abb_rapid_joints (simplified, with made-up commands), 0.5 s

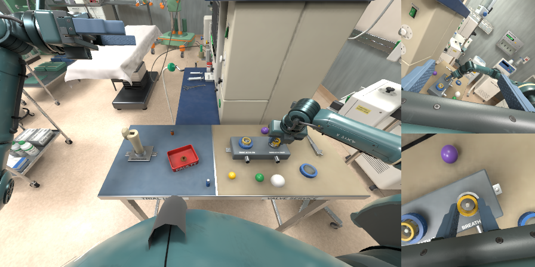R joints 39 66 -49 108 -126 78 56, 468 -375 71, 31 -13 -94, -33 -94 2, 33. L joints 58 31 -21 93 -63 72 -16, 501 90 448, 6 -100 -7, -92 -8 39, 110. Torso joints 488. Base. Head -9 46. Camera 109 -12 537, 69 -10 -72, -15 -99 0
T_ROB_R: MoveAbsJ [39.0,65.9,-49.4,107.7,-126.5,78.3,55.9], v10, fine, tool0;
T_ROB_R: g_MoveTo 33.0;
T_ROB_L: MoveAbsJ [58.0,31.4,-20.8,92.6,-63.2,71.7,-15.8], v10, fine, tool0;
T_ROB_L: g_MoveTo 110.0;
Set_torso [488.1];
Set_base [0.0,0.0,0.0];
Set_head [-8.6,46.0];

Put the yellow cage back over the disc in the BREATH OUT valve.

T_ROB_R: MoveAbsJ [38.9,65.9,-49.4,107.7,-126.6,78.2,56.0], v10, fine, tool0;
T_ROB_R: g_MoveTo 45.0;
Set_base [-0.1,0.1,0.0];
